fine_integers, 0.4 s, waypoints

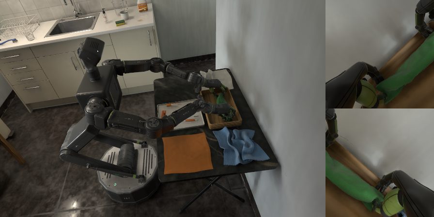R 762 -109 35, 41 -1 -91, 91 11 41, 29, tips 15 25 125, 24 68 126, 6 68 125, -10 41 65, -21 39 59. L 754 103 33, 40 0 -91, -91 14 -40, 28, tips 15 -25 124, 24 -68 125, 6 -68 125, -10 -42 64, -22 -39 58. Base. Camera 513 -1090 1029, -10 74 -66, 99 0 -15
76195,-10908,3462,18611,20855,3913,2857,1512,2485,12450,2371,6840,12562,611,6843,12538,-999,4050,6456,-2139,3881,5927,75376,10345,3329,-18395,21116,-3845,2831,1485,-2506,12417,2362,-6828,12536,607,-6847,12498,-1036,-4158,6379,-2190,-3906,5765,0,0,0

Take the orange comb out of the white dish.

75986,-11826,5521,18623,20849,3915,2833,1531,2494,12452,2372,6817,12557,608,6839,12581,-1000,4059,6543,-2068,3929,5907,75186,11208,5343,-18397,21113,-3850,2837,1514,-2513,12379,2364,-6815,12538,582,-6874,12482,-1037,-4066,6531,-2108,-3912,5891,7,-3,1
